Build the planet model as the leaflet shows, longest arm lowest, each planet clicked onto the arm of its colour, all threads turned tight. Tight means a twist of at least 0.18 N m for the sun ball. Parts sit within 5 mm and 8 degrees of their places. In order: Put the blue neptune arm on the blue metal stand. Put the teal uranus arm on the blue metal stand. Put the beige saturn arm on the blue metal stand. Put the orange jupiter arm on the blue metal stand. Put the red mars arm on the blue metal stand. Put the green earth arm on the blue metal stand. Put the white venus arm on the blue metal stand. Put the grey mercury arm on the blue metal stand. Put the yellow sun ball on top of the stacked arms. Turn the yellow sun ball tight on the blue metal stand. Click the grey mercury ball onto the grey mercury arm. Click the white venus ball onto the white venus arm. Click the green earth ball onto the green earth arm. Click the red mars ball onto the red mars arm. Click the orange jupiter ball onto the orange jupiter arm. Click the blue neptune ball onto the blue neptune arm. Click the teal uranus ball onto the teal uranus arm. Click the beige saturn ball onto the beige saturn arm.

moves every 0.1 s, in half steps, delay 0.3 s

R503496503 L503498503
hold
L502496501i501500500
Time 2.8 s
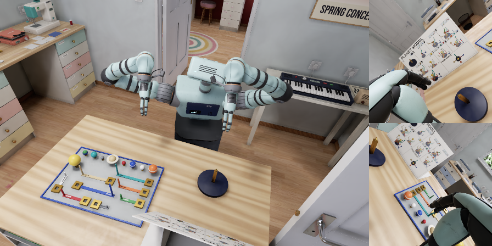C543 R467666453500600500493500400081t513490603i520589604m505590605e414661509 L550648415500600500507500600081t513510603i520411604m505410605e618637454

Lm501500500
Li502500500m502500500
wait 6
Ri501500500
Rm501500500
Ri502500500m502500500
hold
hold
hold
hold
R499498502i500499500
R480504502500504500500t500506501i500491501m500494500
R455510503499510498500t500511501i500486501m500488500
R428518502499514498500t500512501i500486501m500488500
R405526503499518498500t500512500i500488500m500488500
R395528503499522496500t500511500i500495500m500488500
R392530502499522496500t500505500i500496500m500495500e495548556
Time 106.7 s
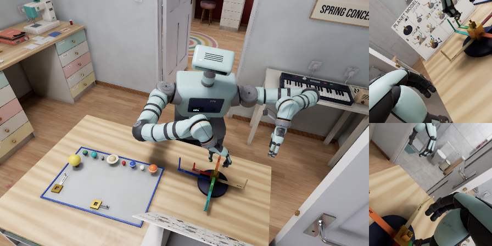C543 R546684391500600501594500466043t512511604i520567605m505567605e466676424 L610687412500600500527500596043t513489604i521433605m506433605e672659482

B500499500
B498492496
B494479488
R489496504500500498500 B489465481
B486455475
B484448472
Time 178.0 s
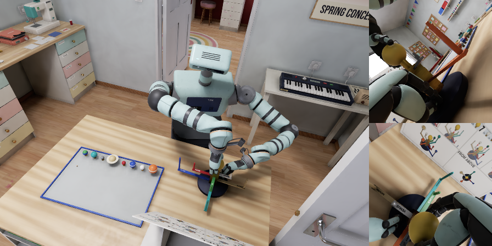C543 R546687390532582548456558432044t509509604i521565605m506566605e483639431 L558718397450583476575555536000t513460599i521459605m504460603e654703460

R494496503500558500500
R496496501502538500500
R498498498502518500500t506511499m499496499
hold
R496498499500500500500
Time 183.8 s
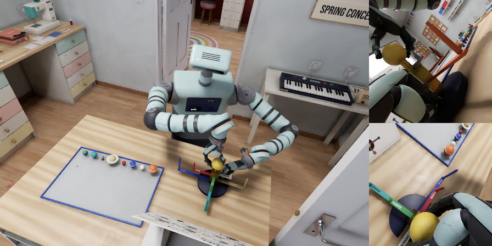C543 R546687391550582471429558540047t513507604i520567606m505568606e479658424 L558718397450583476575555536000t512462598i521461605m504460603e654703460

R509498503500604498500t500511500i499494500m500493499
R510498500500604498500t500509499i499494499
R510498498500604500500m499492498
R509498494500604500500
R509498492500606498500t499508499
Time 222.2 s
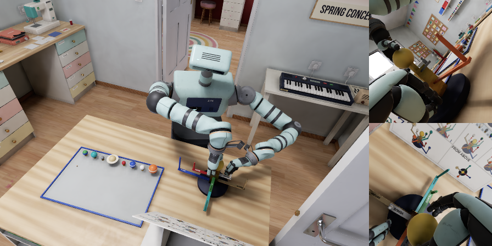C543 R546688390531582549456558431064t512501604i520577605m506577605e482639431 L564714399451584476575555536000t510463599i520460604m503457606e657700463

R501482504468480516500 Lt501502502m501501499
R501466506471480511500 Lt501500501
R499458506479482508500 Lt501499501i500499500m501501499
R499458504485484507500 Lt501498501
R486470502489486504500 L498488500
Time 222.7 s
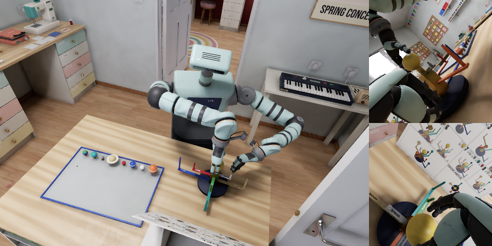C543 R546685390514594533463535414062t512502604i520577605m506577605e482636433 L570711402451584476575555536002t511473603i520459605m504457606e662696469

R464492500490488504500 L498466500t501498501
R435508497490486502500 L496442503t501496501
R408516493488480502500 L496424503
R391518492484476503500 L496414503t501495500
R387520493482474503500 L496412503t500494500
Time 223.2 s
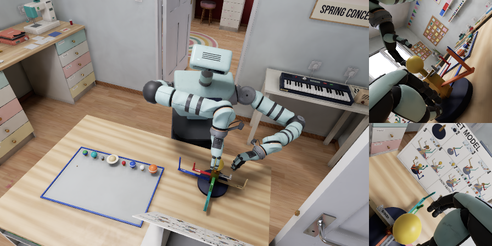C543 R541679389505598521475521406062t512502604i520577605m506577605e478631435 L570707402450584476575555536000t512471604i520458605m505458605e662694469

R388520495484474503500 L498410502t501495499i499502500m500502499
R385520493484474501500 L498408502t501489496i498506498m500506497
R385522493482474501500 L498418502t501488495
R385522493484474499500 L498436500t500497499i499502499m500502499
R385522493484474499500 L498458502
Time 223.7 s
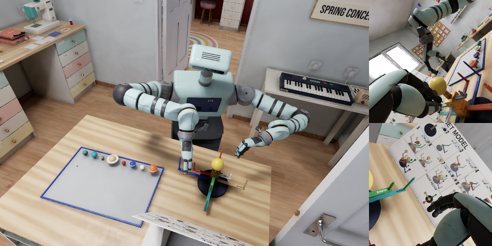C543 R508685386500600504501504400062t512502604i520577605m506577605e440642443 L570681402451584476575555536000t513465604i520458605m505459605e662680465

R385522493484474499500 L500480502
R385520493483474497500
R385520493483474495500 L500498502
R385522491483474495500
R385522491485474494500
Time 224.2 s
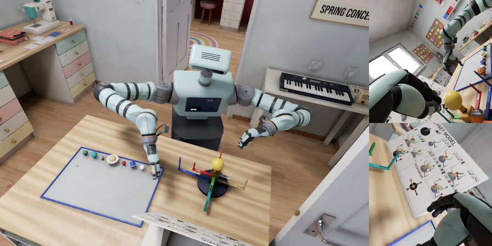C543 R479691383503599489523489403062t512502604i520577605m506577605e420652460 L570671402451584476575555536000t513465604i520458605m505459605e661676463

R387520493485474492500
R391520492485474492500
R407516491485478494500
R434510495489484496500
R463504498493492497500
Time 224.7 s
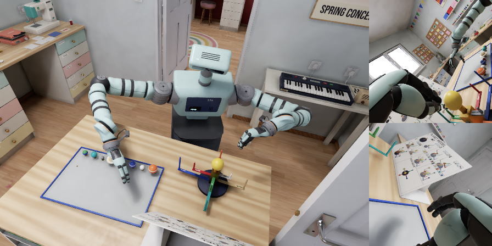C543 R448698380514596477544473415062t512502604i520577605m505577605e410655479 L570671402451584476575555536000t513465604i520458605m505459605e661676463

hold
hold
hold
hold
hold
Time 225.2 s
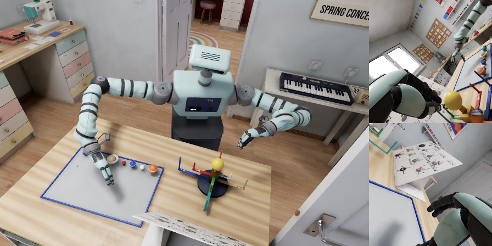C543 R435700379519594471551466421062t512502604i520577605m505577605e409657481 L569671402451584476575555536000t513465604i520458605m505459605e661676463

hold
R505496503 L502498502
R505494505 L505498503
hold
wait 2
B500501498
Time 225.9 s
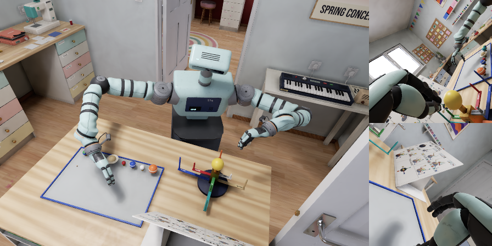C543 R436700379519594472551466421062t512502604i520577605m505577605e409657481 L570672402451584476575555536000t513465604i520458605m505459605e661676463

B500506488
B499514472
B498522457
B498528445
B499531437
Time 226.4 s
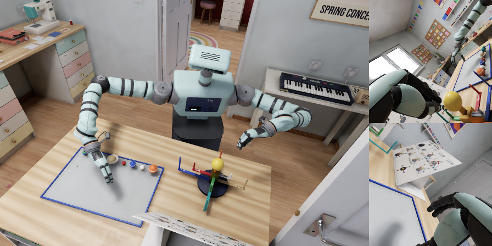C543 R433700382518594471549466420062t512502604i520577605m505577605e410657483 L568672401450584478576555534000t513465604i520458605m505459605e661676461

B499532435
B498530440
B498526448
L499496503 B499520461
R499498503 B499511478
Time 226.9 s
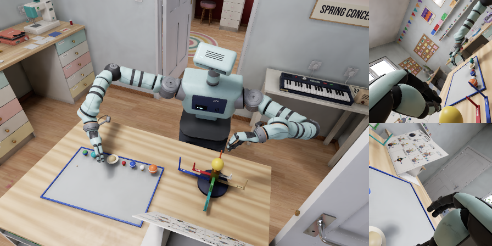C543 R419700412511594468529466410062t512502604i520577605m505577605e420657517 L554672398446584490582555515000t513465604i520458605m505459605e658676433

hold
hold
hold
hold
hold
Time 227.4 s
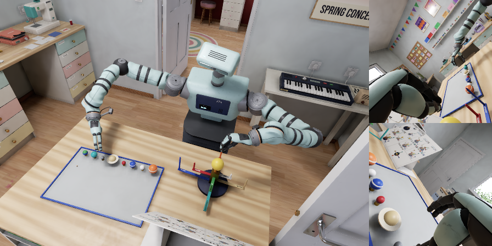C543 R416700422508594467521466409062t512502604i520577605m505577605e425657527 L550672398445584494583555509000t513465604i520458605m505459605e656676424

hold
hold
hold
R502518499t500504500i500498500m500497500
R504538495500498500500t500509500i500492500m500492500
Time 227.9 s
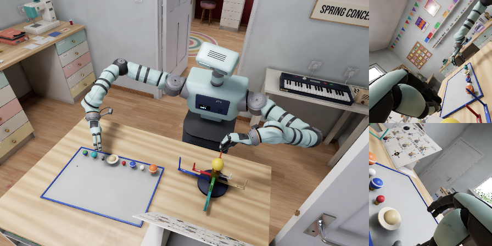C543 R416700422508594467522466409062t512502604i520577605m505577605e425657527 L549672398445584494583555509000t513465604i520458605m505459605e656676424

R505544497t500513500i500488500m500488500
R503536501t500513500i500488500m500488500
R501520502t500503500i500495500m500495500
Rt501505500i499498500m500498500
Rt500499500i500498500m500499500
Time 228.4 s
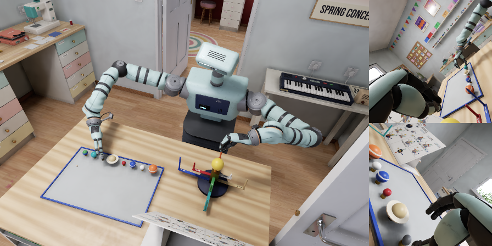C543 R416708421509594467522466409044t512511604i520568605m505568605e424659525 L549672398446584494583555509000t513465604i520458605m505459605e656676424

Rt500503500i500495500m500496500
Rt500501500i500499500m500499500
Rt501510498i499495499m500496499
R501498502t500502500i500498500m500498500
R502508503t500504500i500497500
R504520503t500509498i500494499m500495499
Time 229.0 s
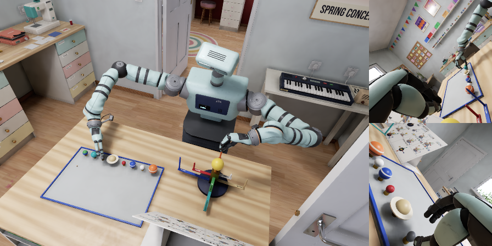C543 R416710421509594467522466409033t513516604i520561605m505562605e424659525 L549672398446584494583555509000t513465604i520458605m505459605e656676424

R503524501t500502500i500499500m500499500
R501522502t500497501i500502501m500501501
R501518502i500504501
R502514503
R502508503
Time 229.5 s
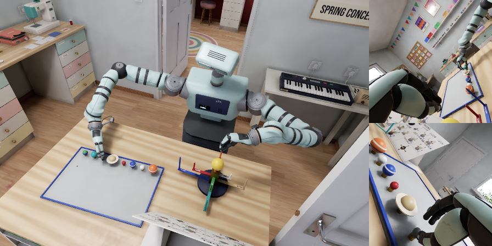C543 R416714421509594467522466409019t513526603i520556605m505557604e424661524 L549672398446584494583555509000t513465604i520458605m505459605e656676424

Rt500499500
hold
hold
hold
R503496501499502503500t500504500i500496500m500496500
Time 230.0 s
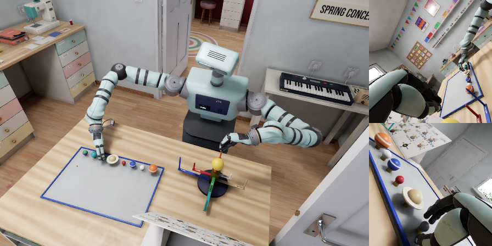C543 R416718421509594467522466409028t513519605i520560606m505560606e424662524 L549672398446584494583555509000t513465604i520458605m505459605e656676424

R502496499t500509500i500491500m500491500
Rt500504500i500496500m500497500
Rt500507499i500496499m500497499
Rt500503500i500495500m500496500
Rt500504500m500494500
Rt500503500i500495500
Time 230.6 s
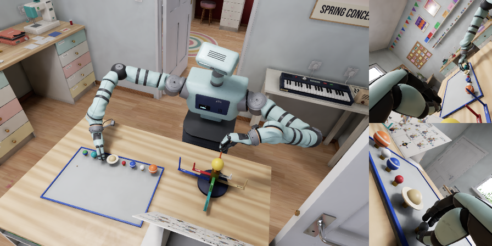C543 R416718421507594467522466409017t513525605i520554606m505554606e424662523 L549672398445584494583555509000t513465604i520458605m505459605e656676424

Rt500502499i500498499m500499499
Rt501507497i499497498m500498498
Rt501511496i499496498m500497497
Rt501512496i499495498m500496498
Ri499494498m499495498
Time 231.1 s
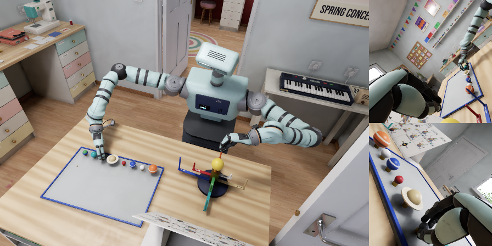C543 R416718421507594467522466409011t513527605i520551606m506551606e424662524 L549672398445584494583555509000t513465604i520458605m505459605e656676424

hold
hold
hold
hold
R501496502t500507498i499495498m501498499
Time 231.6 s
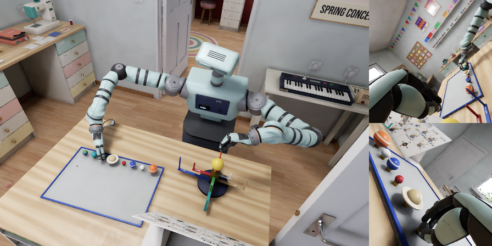C543 R416718421507594467522466409008t513530604i520551605m505550604e424662524 L549672398445584494583555509000t513465604i520458605m505459605e656676424

hold
hold
R502470503i499495499 L514502504499492498500
R504442503 L528508505500484496500
R519422501500498500500 L547514506503472494500
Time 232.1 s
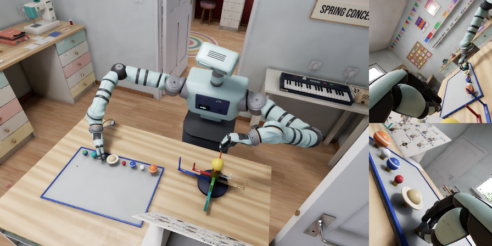C543 R416718421507594467522466409008t513529604i520550605m505550604e424662524 L549672398446584494583555509000t513465604i520458605m505459605e656676424

R539416496500494500500 L562520504504462491500
R570428493500490500500 L578526504505452488500
R595448490500486500500 L587532504506444485500
R611464485500484500500t501509497i499495498 L590534504508444486500
R619472483499482498500t502510497i499494498m499497499 L585532505509444488500
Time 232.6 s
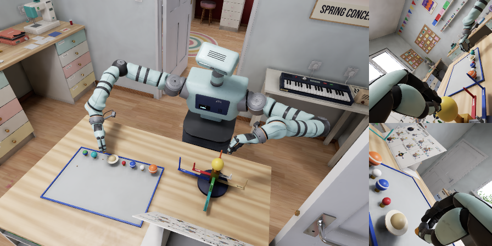C543 R422701420508594467525466409008t512529604i520550605m506550604e425658526 L561676398454587483581549531000t513465604i520458605m505459605e666668434

R622476484499482498500t502512496m499496498 L573526503509452488500
R622478484500482500500 L561520502508462491500
R622478484500482500500i499493497 L544514500506472494500
R623478486499482498500m500496499 L526508501502482496500
R623478486499482498500 L514502504502492499500
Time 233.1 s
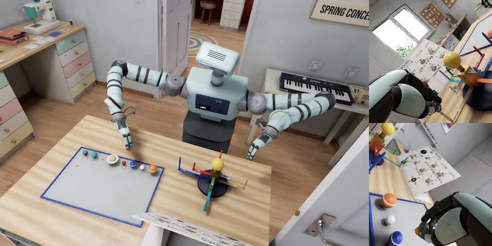C543 R453693416513594468538466414007t513530604i520550605m505550604e425657522 L584685399475593472561537570000t513465604i520458605m505459605e675649458

R622478484499482498500e512494424
R622476484499482498500
R623476486500482500500
R621478487500482500500
R621478487499482498500 L501498502
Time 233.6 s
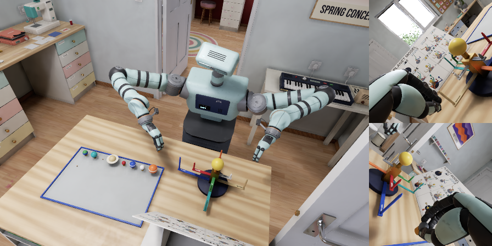C543 R487688411518594471552466422007t513530604i521550605m505550605e426657505 L589687399480594472553534577000t513465604i520458605m505459605e675645464

R621478487499482498500
R620478485499482498500
R618480486499482498500e566488417
R617486487499484498500
R606504488499486498500
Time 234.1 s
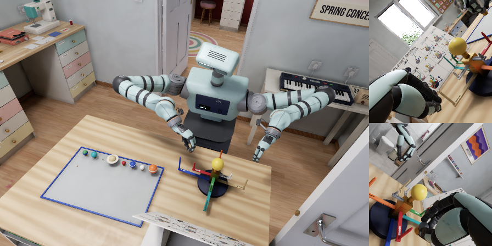C543 R521683407523594475565466432007t513530604i521550605m505550605e436655481 L589687398480594472553534577000t513465604i520458605m505459605e675645464

R588522489497488499500
R550536495497492499500
R512540500
R497526502
hold
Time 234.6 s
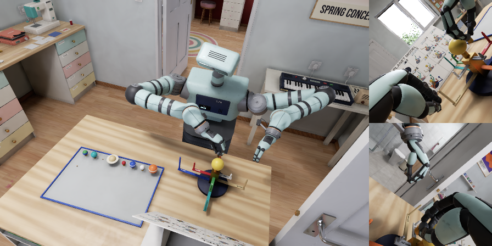C543 R549684403526594478574467441007t513530604i521550605m505550605e454653461 L589688398480594472553534577000t513465604i520458605m505459605e675645464

hold
hold
hold
hold
R495498503 L497496504
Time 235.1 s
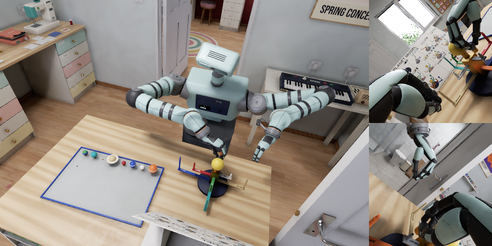C543 R550689403526594478574466442007t513530604i521550605m505550605e455657459 L589687398480594472553535577000t513465604i520458605m505459605e675645464

L497496504
L497496504
hold
hold
R498502505499500503500
